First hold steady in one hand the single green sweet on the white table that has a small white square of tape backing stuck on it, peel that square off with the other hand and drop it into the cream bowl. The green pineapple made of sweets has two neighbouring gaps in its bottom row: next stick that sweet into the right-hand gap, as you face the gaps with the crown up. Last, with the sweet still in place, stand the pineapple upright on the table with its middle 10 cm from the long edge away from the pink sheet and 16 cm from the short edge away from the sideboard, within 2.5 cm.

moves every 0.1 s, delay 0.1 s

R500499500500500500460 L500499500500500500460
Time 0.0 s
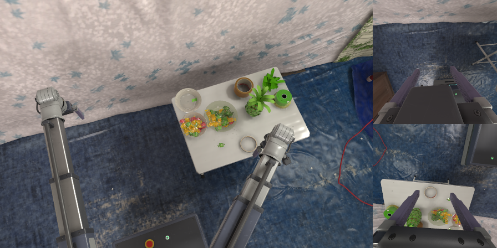C570 R582804329500600500405500468080e570741307 L377804364500600500595500532080e385741340

R497499502501504502460 L508499503500502500500
R493498505502511506460 L522499508500506500500
R489497510503519511500 L538499513500511500500
R485495514503525515500 L552499516500515500500
R483493516503527517460 L559499517500517500500
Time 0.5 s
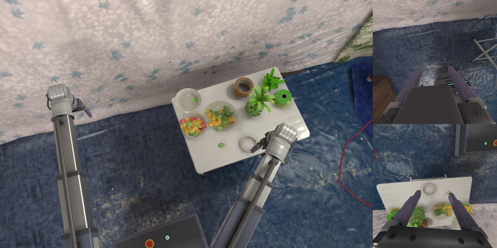C570 R579804332489599505401489488069e572741307 L389804368500600500598500520065e393741343

R483490517502528519460 L562499516500518500500
R485487517500528520463 L562499513500517499500
R487485517499527520500 L562499510500517499500
R487483516498526520500 L563499508501517500500
R488480517496526522500 L565499506501518500500
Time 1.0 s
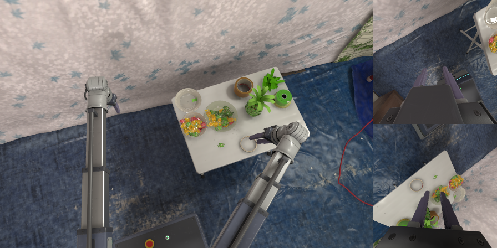C570 R571798341460590519418456537024e580741309 L423804376500600500599500487040e422741351

R490477516495524523500 L565499504500518499500
R492476515495522522500 L562499502500517499500
R493475514494521522500 L562499499500516500500
R495472513493520523500 L562499496500516500500
R496470513492519524500 L564499494500517499500
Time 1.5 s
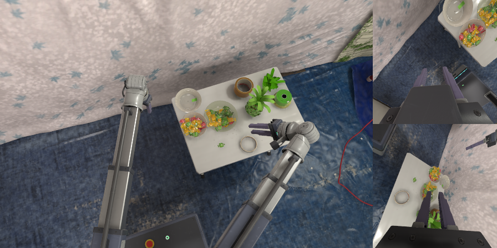C570 R566786350437571532465437570018e589741310 L458804377499600500590501456040e452741352

R498469513492518524500 L564499491500518499500
R500467511491516525500 L563499489500517499500
R502465509490514526500 L563499487500517500500
R505464508490513526500 L563499484500517500500
R506463507490512526500 L562499482500517499500
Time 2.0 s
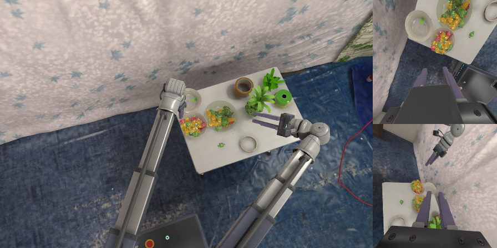C570 R567769356422544544518448583018e598741310 L494804372499600500571501429040e483741348

R507463506490509525500 L559499480500517499500
R510463504490508525500 L559499478500517499500
R512462502490506526500 L559499476500517500500
R513461500489504526500 L559499473500517500500
R513466499491503523500 L550499476500514499500
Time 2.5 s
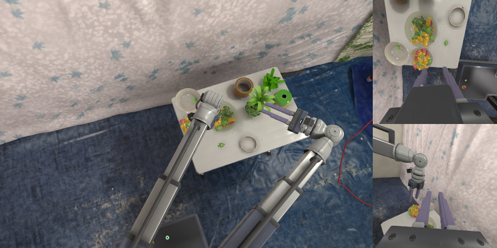C570 R573750359415514551548482586018e607741309 L527804360499600500545500410040e512741339

R510474499494502517500 L536499481500510499500
R505484499496501510500 L520499489500506500500
R501492499 L507499495
hold
L499499500500500499500
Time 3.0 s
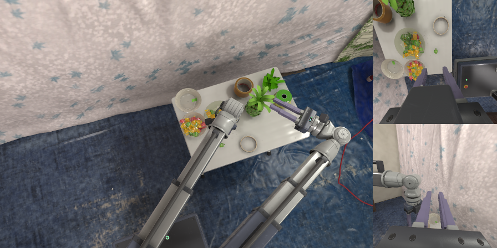C570 R577742358415500552552501585018e612741308 L541804353499600500532501405040e527741331

hold
hold
hold
R498498500
hold
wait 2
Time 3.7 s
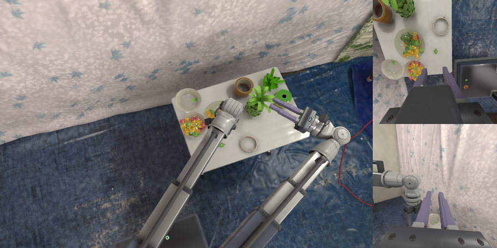C570 R576742358415500552552500585018e611741308 L541804353500600500532500405040e527741331

hold
R499502500e501505501 L499503500e501505501
R499508499e501511501 L499509500e501511501
R499515499e501517501 L500516500e501517501
R499519500e501520501 L500520499e501520501
R500524500e501522501 L499525499e501522500
R499526500e501522501 L499527500e501522501
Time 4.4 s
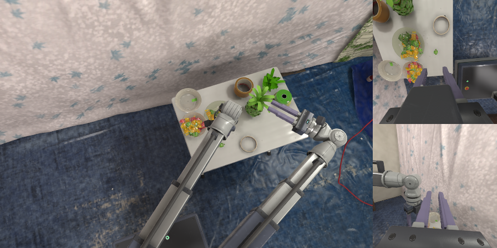C570 R576748358415500552552500585018e611748308 L541811353500600500532500405040e527748331

R499525499e501522501 L499527500e501522501
R499524500501500501500e501522501 L499528500e501522501
R500522500e501522501 L500527500e501522501
R499522500e501522501 L500526500e501522501
R499523499e501522500 L499528499e501522501
